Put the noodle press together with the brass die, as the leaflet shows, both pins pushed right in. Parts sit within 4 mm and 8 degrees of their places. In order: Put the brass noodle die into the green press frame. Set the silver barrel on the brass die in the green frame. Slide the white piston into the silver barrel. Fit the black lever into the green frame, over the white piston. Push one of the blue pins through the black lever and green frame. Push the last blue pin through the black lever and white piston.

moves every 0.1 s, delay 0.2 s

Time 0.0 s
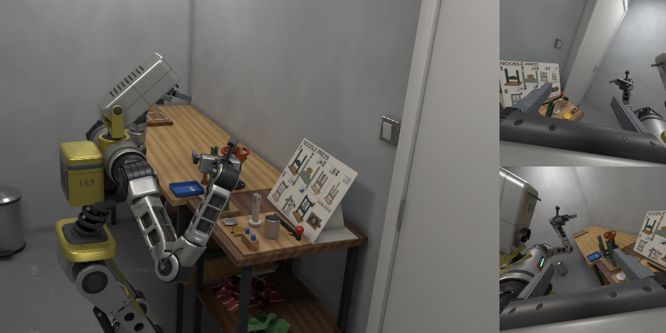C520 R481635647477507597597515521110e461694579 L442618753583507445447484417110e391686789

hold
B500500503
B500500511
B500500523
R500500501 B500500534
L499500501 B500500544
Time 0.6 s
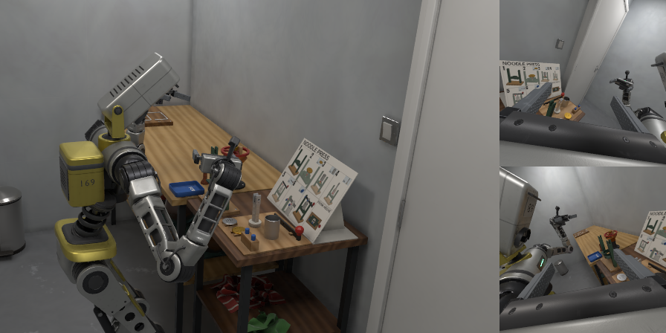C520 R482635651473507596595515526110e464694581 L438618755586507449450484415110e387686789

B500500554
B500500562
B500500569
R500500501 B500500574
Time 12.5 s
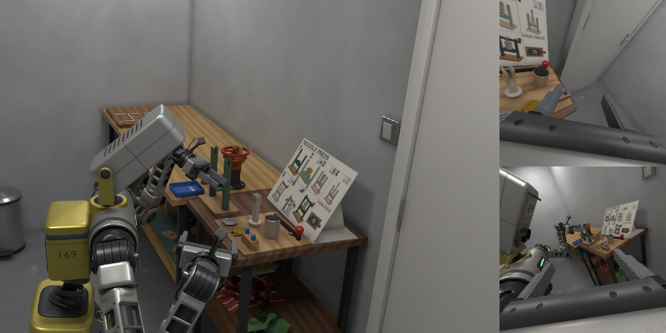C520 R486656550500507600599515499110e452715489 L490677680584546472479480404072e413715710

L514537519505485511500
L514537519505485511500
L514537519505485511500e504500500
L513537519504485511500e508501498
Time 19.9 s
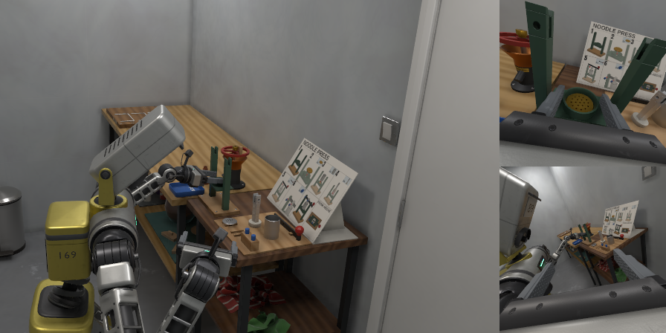C520 R486656550500507600599515499110e452715489 L480696758589519542543500410066e378721702

L503497459497499505500
L519504455496499507500
L528508456496498508500
L533509457496498508500
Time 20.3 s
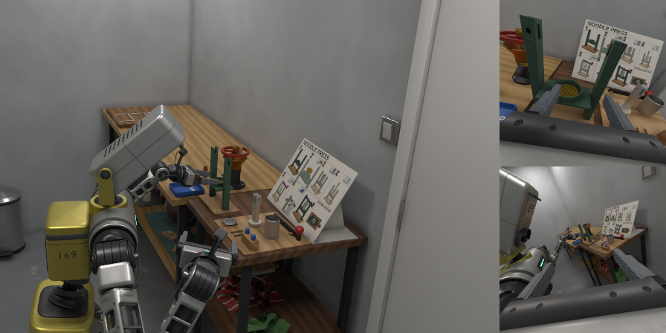C520 R486656550500507600599515499110e452715489 L480694739586528543545499411078e377723700

L535509458495498508500
L536509459495499508500
L536510461495499508500
L537511462495498508500
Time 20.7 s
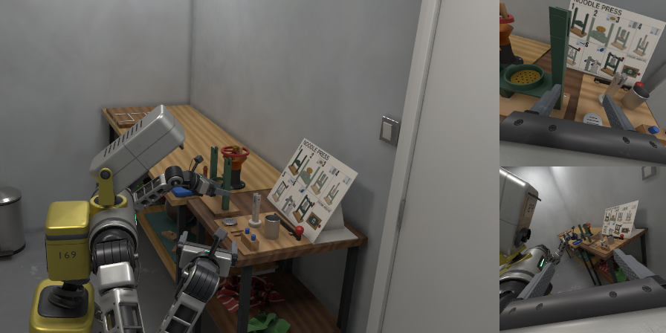C520 R486656550500507600599515499110e452715489 L495698721581541543548500412078e392721707

L539510463495498508500
L541509463495499508500e561495495
L542508464495500508500e556486497
L542508466496499507500e552480497
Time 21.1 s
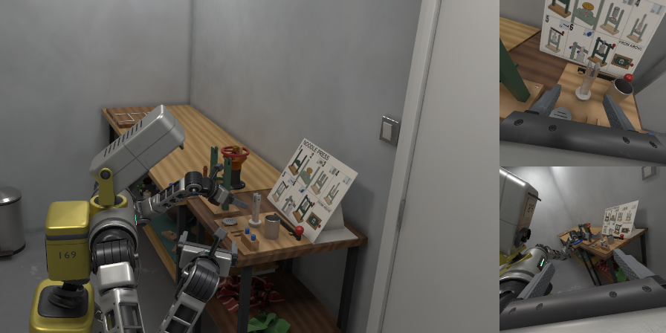C520 R486656550500507600599515499110e452715489 L509702708574551543550499414078e417718707

L540508470496499507500e547481492
L531506477497499505500e536486490
L521504484497500503500e523489494
L511503491498501502500e512491499
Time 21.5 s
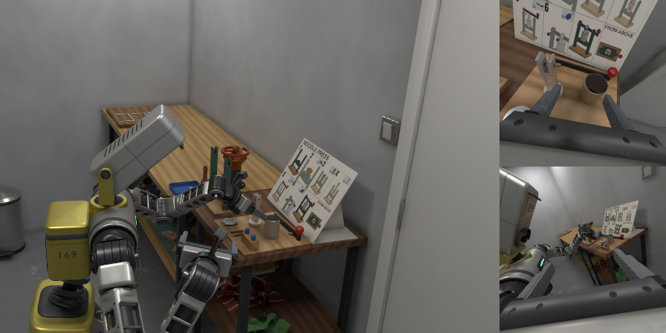C520 R486656550500507600599515499110e452715489 L526705694567561542553500415078e436711704

L505501496e505492502
L502500499500500500500e500494504
Le500494504
hold
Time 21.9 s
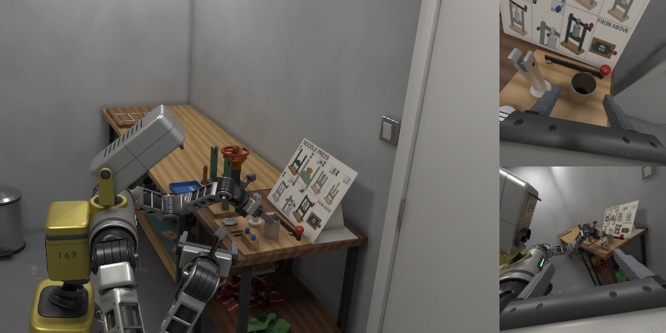C520 R486656550500507600599515499110e452715489 L528705692567562541552500415078e439708704

hold
hold
L507509504e498494505
L515517509e498488509
L517520512e499489507
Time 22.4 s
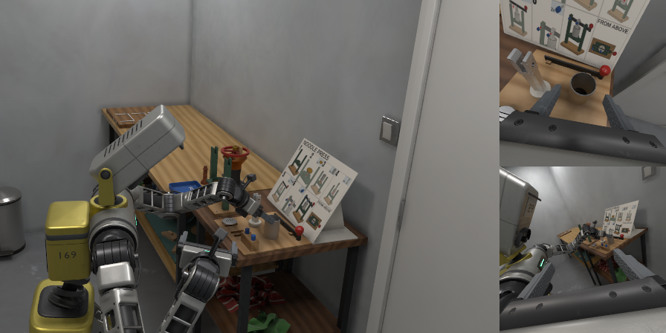C520 R486656550500507600599515499110e452715489 L528706692567562541552500415078e439706706

L515518511e500495502
L512513508
L509510505
hold
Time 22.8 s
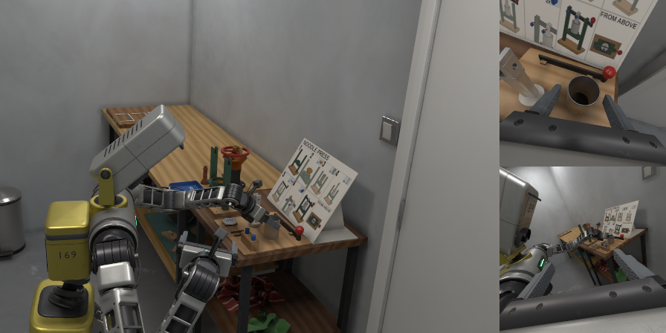C520 R486656550500507600599515499110e452715489 L536714697566562541553500415078e439703707

L501502501
hold
L500500501500500501460
L500499500500500501460
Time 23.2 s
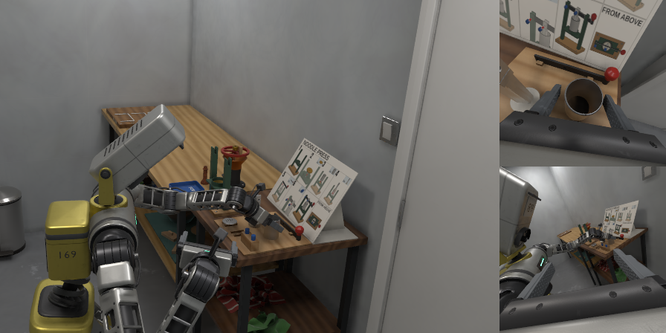C520 R486656550500507600599515499110e452715489 L537715698567562541552500415078e439704707

L500499500500500500460
L500499499500500499490
L500499500500500500490
L500500500500500500490
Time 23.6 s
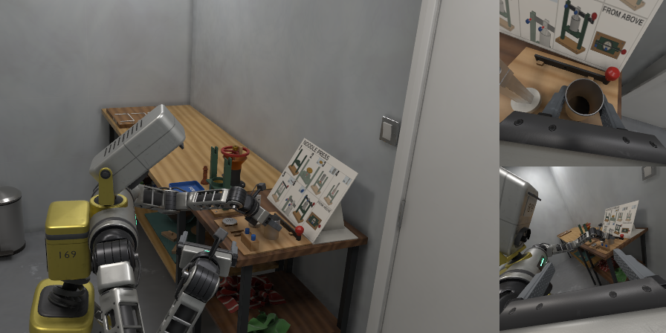C520 R486656550500507600599515499110e452715489 L537715698566563541552500415055e439703707

hold
hold
hold
hold
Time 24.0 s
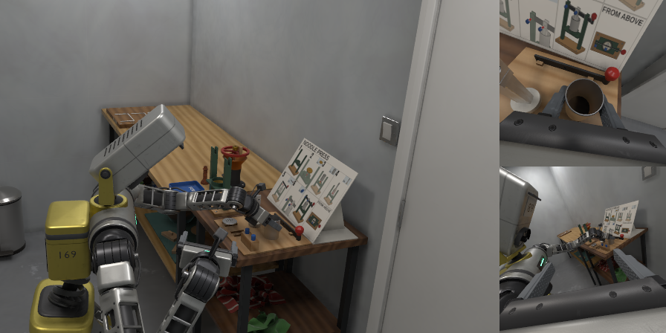C520 R486656550500507600599515499110e452715489 L537715698566563541552500415056e440703707

L495483500
L488468500500501500500
L474463502
L460471503500501500500
L452475507500501500500
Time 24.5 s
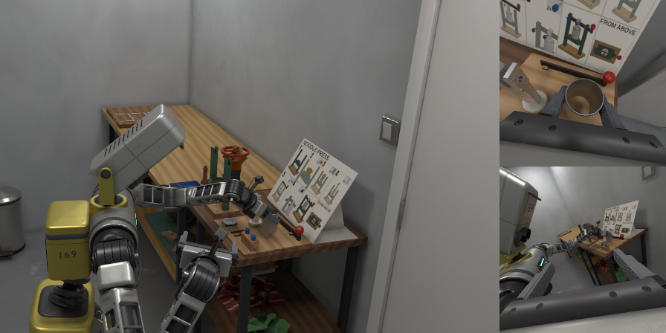C520 R486656550500507600599515499110e452715489 L531706698567563540551500414056e438700710

L450477510500502500500
L451478513
L452479516500501500500
L453480521500501500500
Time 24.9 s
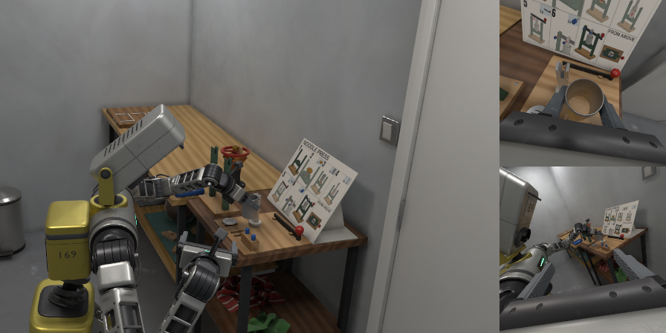C520 R486656550500507600599515499110e452715489 L511696703568563538549500413056e422695719

L455482524500502500500
L462485523
L470488520500501500500
L475489519500501500500e445437491
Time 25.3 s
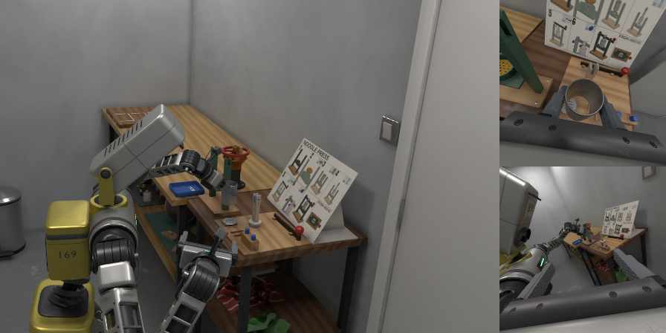C520 R486656550500507600599515499110e452715489 L493688712569563537547500412056e397680726

L472489524501502501500e443432479
L466488533e442439468
L466489541500501500500
L472491546500501499500
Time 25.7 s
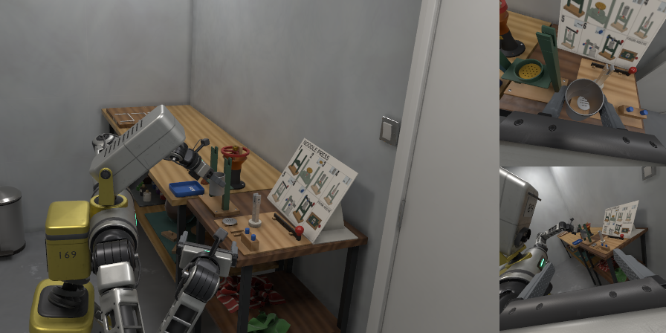C520 R486656550500507600599515499110e452715489 L481684723569563536545501411056e373653718

L484497550500501499500
L497504552500501500500
L511508549
L523509544501501500500
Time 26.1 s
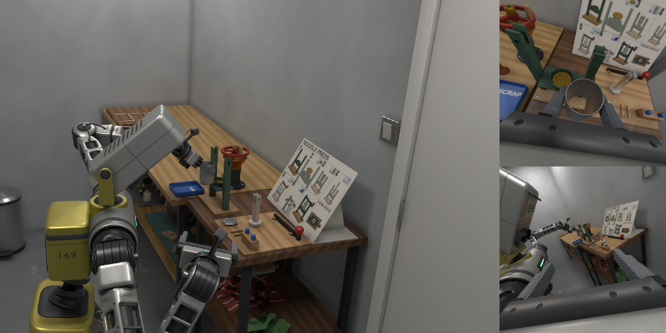C520 R486656550500507600599515499110e452715489 L474683744570563534544500410056e365649713

L525506533
L520504522
L512501511
L506499505
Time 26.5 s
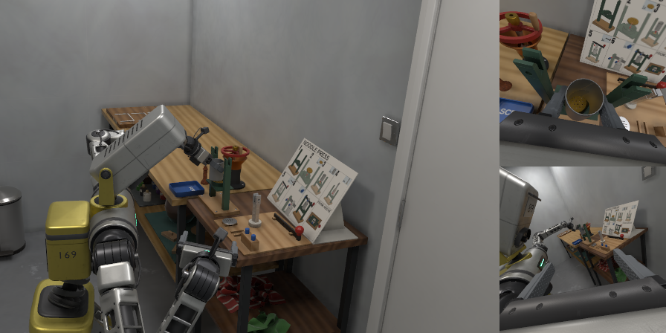C520 R486656550500507600599515499110e452715489 L483686759570563533543500410056e376658721

L503499502
hold
hold
hold
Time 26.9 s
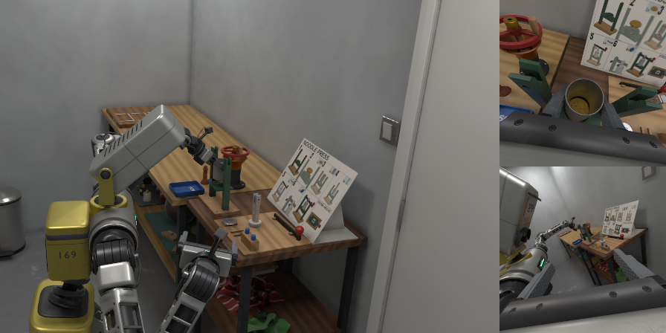C520 R486656550500507600599515499110e452715489 L485686760570563534543500410056e378660722

hold
L500504499
L500510499
L500512499500501500500
L500510500
L500505500
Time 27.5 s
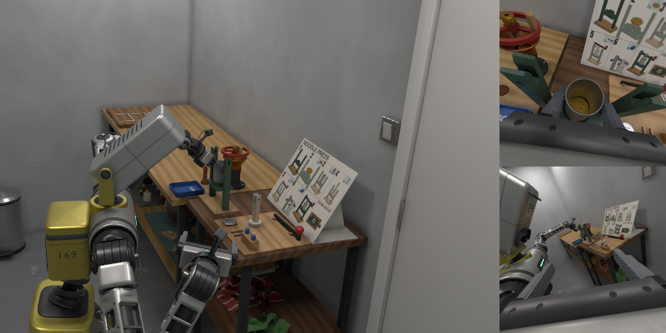C520 R486656550500507600599515499110e452715489 L485690760571563533542500409056e377660721

hold
hold
L499501500500500500514
hold
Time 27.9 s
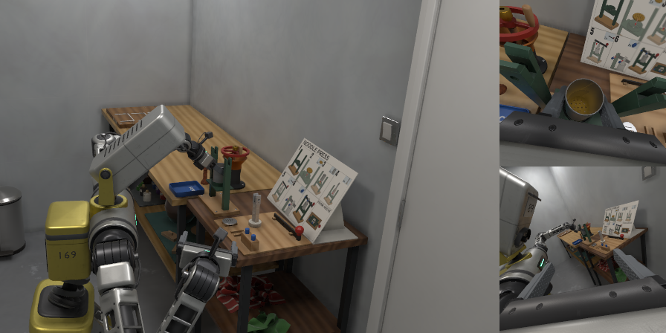C520 R486656550500507600599515499110e452715489 L485691760571563533542500409058e377660721

hold
hold
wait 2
L488489493
L476477486
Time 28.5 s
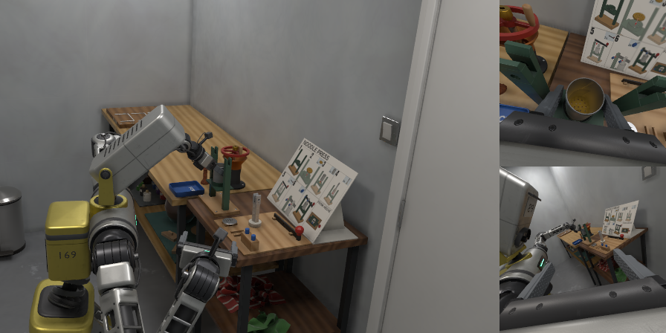C520 R486656550500507600599515499110e452715489 L485691760571563533542500409070e377659721

L472467479500505502500
L475467474500511504500
L483469472501516506500
L490472471502518506474
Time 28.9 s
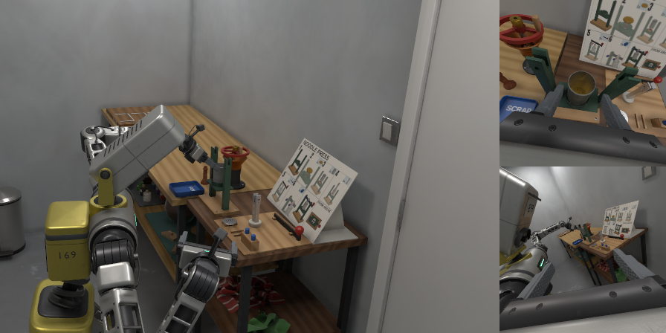C520 R486656550500507600599515499110e452715489 L475680752571564528536502407070e367651715

L497477472501519507500e503509505
L501481472501519507500
L508485472501519507500
L512490473501518506500
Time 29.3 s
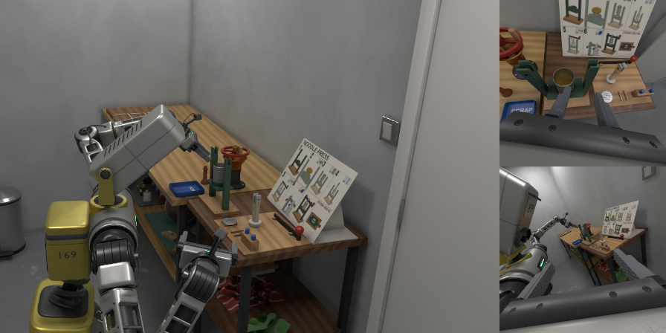C520 R486656550500507600599515499110e452715489 L472669740570570511509506401044e367653716

L513495480501514505500
L512498487501510503500
L512500490501507502500e522513510
L511501491500506502500e516505506
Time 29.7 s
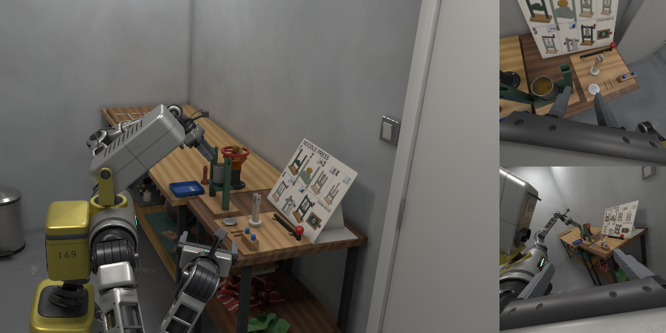C520 R486656550500507600599515499110e452715489 L477666731565576497486508401044e378659722

L511502490500507503500e511492502
L516503488501510504500e509468496
L524506486501514505500e512453491
L530510485501516505500
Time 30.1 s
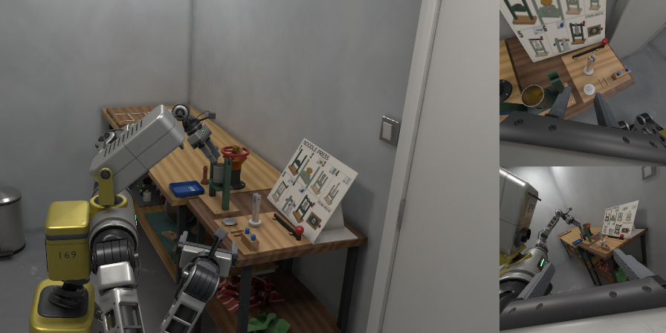C520 R486656550500507600599515499110e452715489 L482667727561578491476508403044e383654722

L532514487501517505500
L533517490502518506500
L533520493502518506500
L532522495501518506500
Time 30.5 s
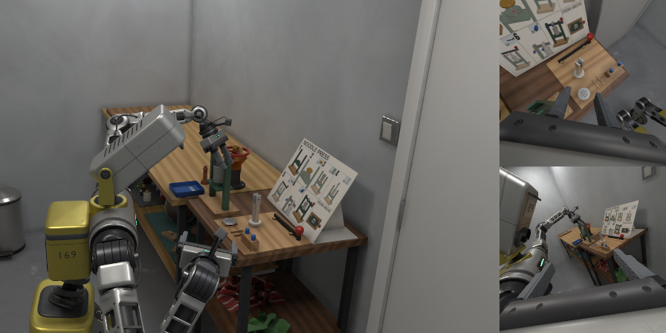C520 R486656550500507600599515499110e452715489 L495672721551584479452507413044e397638719

L531524497501518506500
L530524499502518506500
L530524500502518506500
L525522501501515505500
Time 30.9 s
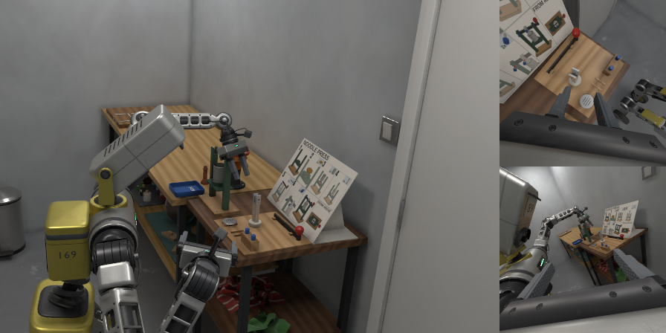C520 R486656550500507600599515499110e452715489 L508682719535588470430504429044e419636715

L519517501501511503500
L511510501501506502500
L505505501500503501500
L502502501
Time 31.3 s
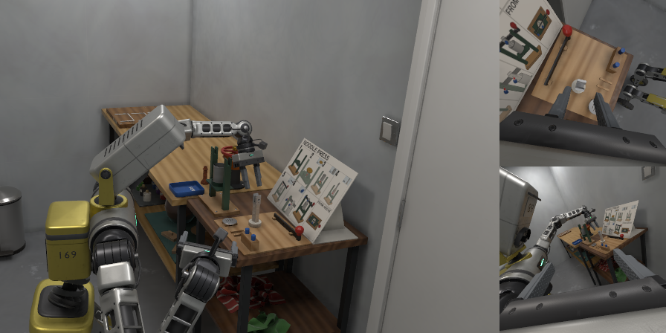C520 R486656550500507600599515499110e452715489 L517689719524591465418500443044e436641710

hold
hold
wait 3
L503512497
L505523494
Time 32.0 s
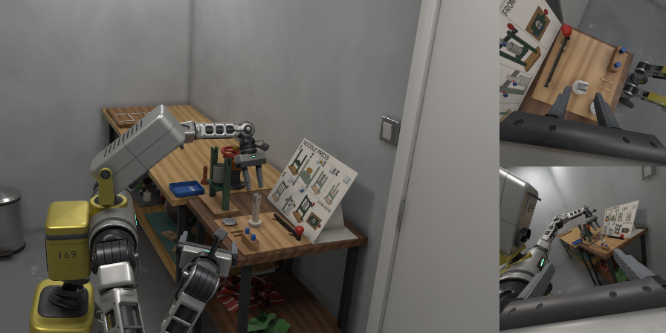C520 R486656550500507600599515499110e452715489 L517690719524591465418500443044e437641710

L506528493
L505524493501500500500
L504519494
L503512496
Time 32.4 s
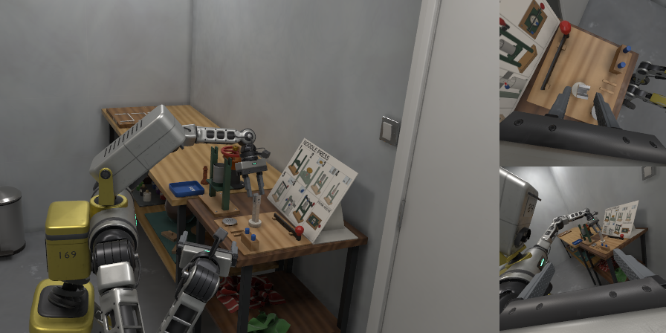C520 R486656550500507600599515499110e452715489 L519699716524591465418500443044e438644710

L502506499
L501502500
L500500500
L500500500500500500460
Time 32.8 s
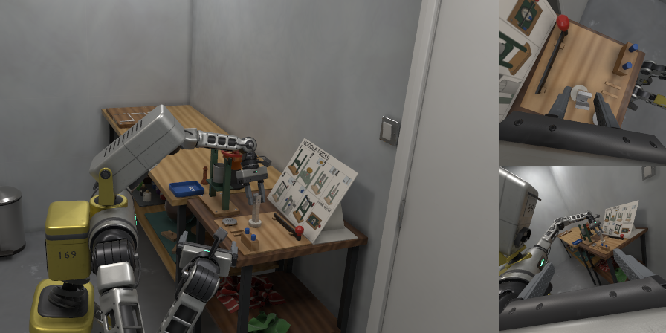C520 R486656550500507600599515499110e452715489 L520703715524591466418500443044e439645710

L500500500500500500460
L500500500500500500465
hold
hold
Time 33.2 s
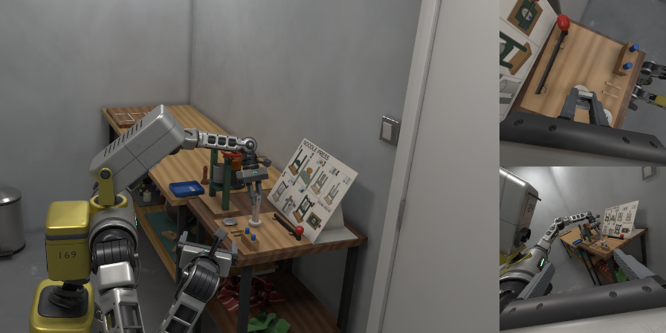C520 R486656550500507600599515499110e452715489 L520703715524591466418500443020e439645710

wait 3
L496484501500498500500
L492468501500495500500
L484463502500489500500
L477469504500484500500
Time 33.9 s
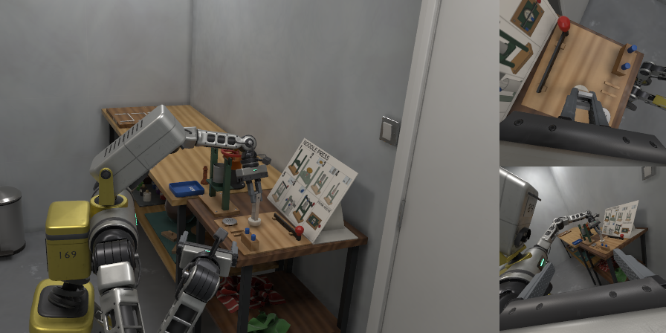C520 R486656550500507600599515499110e452715489 L519697715525591467420500440020e436642710

L473474506500481500500
L472475505499481500500
L472476504499482500500
L473477506500482500500e463492503
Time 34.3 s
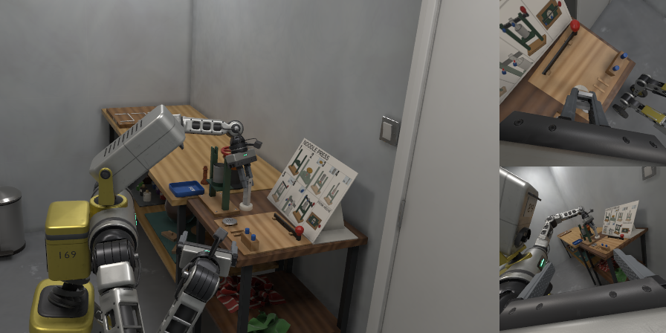C520 R486656550500507600599515499110e452715489 L508685718533591474438500422020e420634713

L474477507500481500500
L474477509500481501500
L475478510500481501500
L476479512500481500500
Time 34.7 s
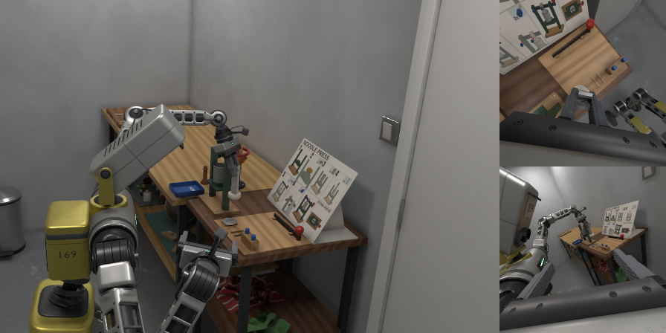C520 R486656550500507600599515499110e452715489 L497675721539591484462500408020e405630714

L477480514500481500500
L478480516500481500500
L480481518500481501500
L482483520500482501500
